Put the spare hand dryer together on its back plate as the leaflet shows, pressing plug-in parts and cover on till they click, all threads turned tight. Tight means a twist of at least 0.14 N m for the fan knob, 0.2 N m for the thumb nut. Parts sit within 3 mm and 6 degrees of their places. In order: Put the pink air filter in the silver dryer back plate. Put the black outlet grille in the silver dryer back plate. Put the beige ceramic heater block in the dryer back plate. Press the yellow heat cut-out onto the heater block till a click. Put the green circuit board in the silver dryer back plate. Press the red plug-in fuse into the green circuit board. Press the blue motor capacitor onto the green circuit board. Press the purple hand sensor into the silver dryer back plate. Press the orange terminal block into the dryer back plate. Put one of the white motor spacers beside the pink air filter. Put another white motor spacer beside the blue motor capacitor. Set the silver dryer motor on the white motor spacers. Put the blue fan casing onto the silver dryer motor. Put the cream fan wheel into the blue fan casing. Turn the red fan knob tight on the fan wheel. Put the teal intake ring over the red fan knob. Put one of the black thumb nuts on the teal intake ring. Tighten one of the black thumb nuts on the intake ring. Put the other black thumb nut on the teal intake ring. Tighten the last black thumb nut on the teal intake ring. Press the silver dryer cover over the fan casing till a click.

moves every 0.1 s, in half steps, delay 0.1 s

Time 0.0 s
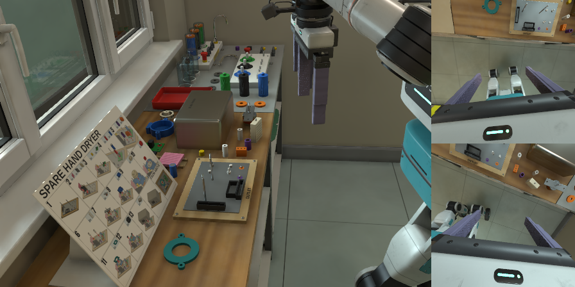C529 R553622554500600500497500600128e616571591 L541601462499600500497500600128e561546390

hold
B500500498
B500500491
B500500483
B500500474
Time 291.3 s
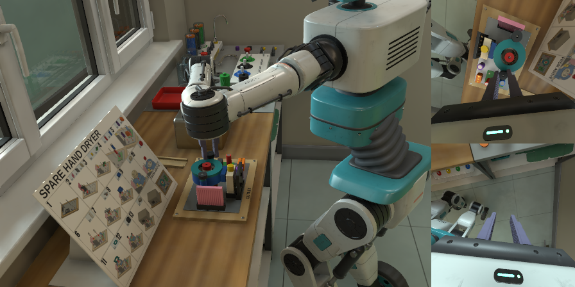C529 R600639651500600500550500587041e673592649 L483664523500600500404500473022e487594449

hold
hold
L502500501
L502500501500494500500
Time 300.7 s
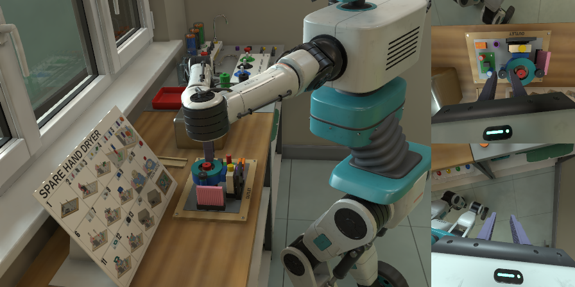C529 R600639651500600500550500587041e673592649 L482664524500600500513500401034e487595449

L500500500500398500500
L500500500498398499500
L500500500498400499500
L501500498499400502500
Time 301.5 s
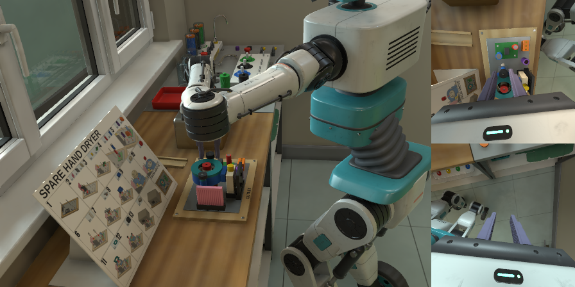C529 R600639651500600500550500587041e673592649 L482664524500600500599500511034e487595449

L500500500500398500500
L500500500500398500500
L500500500500398500500
L500500500500398500500
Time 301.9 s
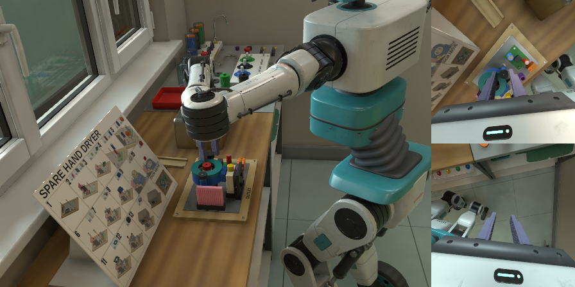C529 R600639651500600500550500587041e673592649 L482664523500600500563500577034e487595448

L500500500500398500500
L499500502500402500500
L499500502500416500500
L500500500500436500500
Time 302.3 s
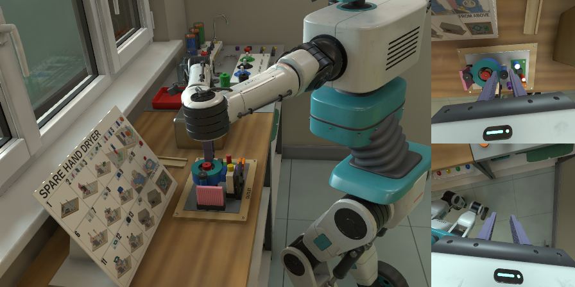C529 R600639651500600500550500587041e673592649 L482664524500600500494500600034e487595448

L501500498500464500500
hold
L502500501
L502500501500502500480
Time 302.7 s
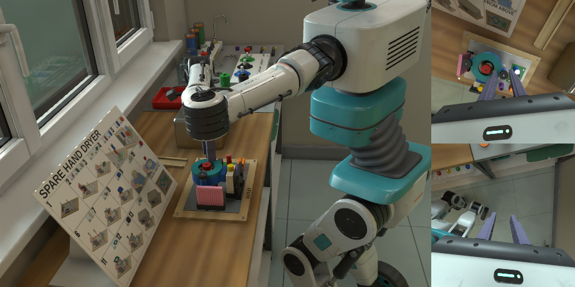C529 R600639651500600500550500587041e673592649 L482664523500600500471500596034e487594448

hold
hold
hold
hold
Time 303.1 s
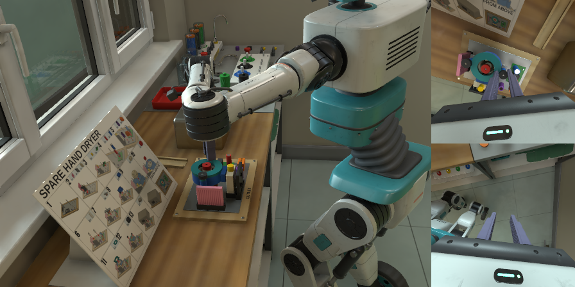C529 R600639651500600500550500587041e673592649 L482664524500600501472499596022e487594448

hold
L499500497498504499500
L499500497498526499500
L499500497498552499500
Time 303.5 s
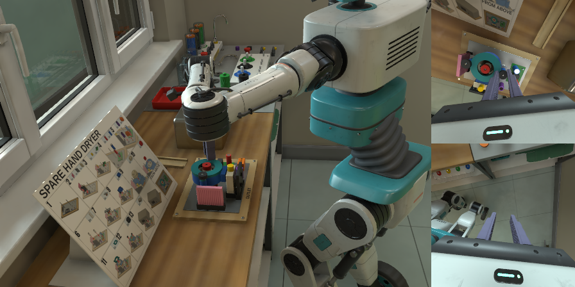C529 R600639651500600500550500587041e673592649 L482664524500600501480499598022e487595448

L499500497498578499500
L499500497498596499500
L499500497498606499500
L500500496500608500500
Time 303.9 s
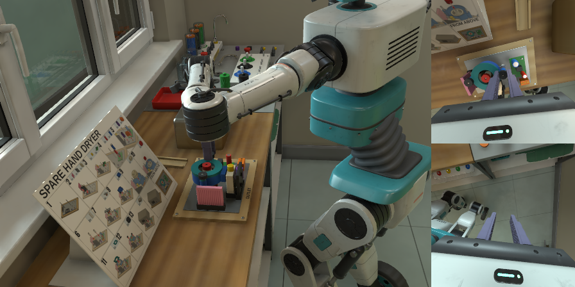C529 R600639651500600500550500587041e673592649 L482664524500600500546500589022e487595449

L500500496500606500500
L500500496498606499500
L500500496498608499500
L498500495498608499500
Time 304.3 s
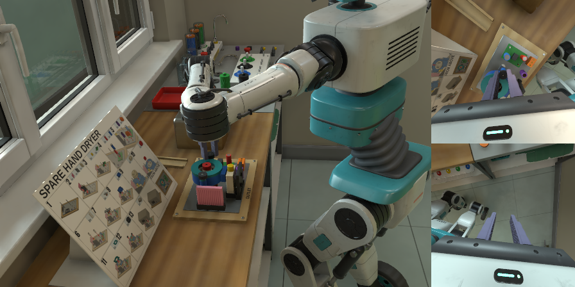C529 R600639651500600500550500587041e673592649 L482664524500600500596500528022e486595449

L498500495500606500500
L498500495500606500500
L498500495498606499500
L498500495498606499500
